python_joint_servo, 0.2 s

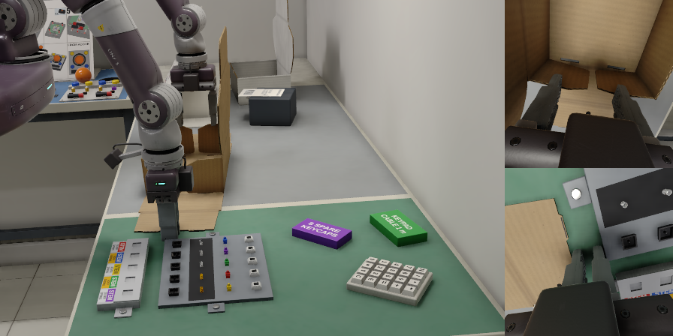R joints 15 33 46 73 0 27 -16, 452 -297 12, 0 0 -100, 1 -100 0, 13. L joints -10 25 38 83 0 33 -81, 459 120 88, 1 0 -100, -100 2 -1, 66. Torso joints 709. Base. Camera 644 -1332 513, -4 94 -35, 100 3 -4
right.servo_j([0.268, 0.583, 0.803, 1.276, 0.000, 0.477, -0.279])
right.gripper.move(0.013)
left.servo_j([-0.170, 0.436, 0.662, 1.456, -0.003, 0.579, -1.418])
left.gripper.move(0.066)
torso.move(0.709)
base.move(0.000, 0.000, 0.000)

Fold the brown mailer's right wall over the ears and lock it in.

right.servo_j([0.260, 0.582, 0.804, 1.277, -0.003, 0.477, -0.269])
left.servo_j([-0.169, 0.449, 0.668, 1.454, 0.003, 0.572, -1.424])
torso.move(0.708)
